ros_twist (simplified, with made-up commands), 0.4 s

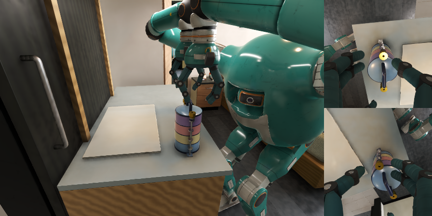R 376 -76 915, 1 0 -100, -74 67 -1, 45, tips 0 -32 146, 12 30 147, -12 30 147. L 420 58 914, 1 0 -100, 89 -46 1, 47, tips 0 33 145, 12 -32 147, -12 -31 146. Base. Camera 694 406 1077, -37 -83 -41, -91 42 -2

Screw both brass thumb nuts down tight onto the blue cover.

right_twist: {linear: {x: -0.102, y: -0.100, z: 0.055}, angular: {x: 0.00, y: 0.00, z: 0.00}}
right_gripper: {position: 0.060}
right_thumb: {thumb_x: 0.000, thumb_y: 0.000, thumb_z: 0.000}
right_index: {index_x: 0.000, index_y: 0.000, index_z: 0.000}
right_middle: {middle_x: 0.000, middle_y: 0.000, middle_z: 0.000}
left_twist: {linear: {x: -0.105, y: 0.099, z: 0.054}, angular: {x: 0.00, y: 0.00, z: 0.00}}
left_gripper: {position: 0.060}
left_thumb: {thumb_x: 0.000, thumb_y: 0.000, thumb_z: 0.000}
left_index: {index_x: 0.000, index_y: 0.000, index_z: 0.000}
left_middle: {middle_x: 0.000, middle_y: 0.000, middle_z: 0.000}
cmd_vel: {linear: {x: 0.000, y: 0.000}, angular: {z: 0.000}}
